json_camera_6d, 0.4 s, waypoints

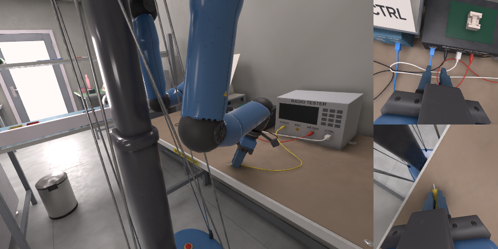R 187 144 700, -26 88 39, 21 -35 92, 11. L 207 -111 1066, 43 75 51, 57 21 -80, 24. Base. Camera 403, -11 -94 -33
{"right": {"position": [0.187, 0.144, 0.700], "rotation": [-0.942, -0.322, 0.091, 0.206, -0.346, 0.915], "gripper": 0.011}, "left": {"position": [0.207, -0.111, 1.066], "rotation": [0.701, -0.631, 0.332, 0.567, 0.212, -0.796], "gripper": 0.024}, "base": [0.000, 0.000, 0.000]}

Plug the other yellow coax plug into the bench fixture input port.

{"right": {"position": [0.202, 0.064, 0.718], "rotation": [-0.805, -0.354, 0.475, 0.575, -0.269, 0.773], "gripper": 0.000}, "left": {"position": [0.208, -0.111, 1.066], "rotation": [0.701, -0.631, 0.332, 0.567, 0.211, -0.796], "gripper": 0.024}, "base": [0.000, 0.000, 0.000]}
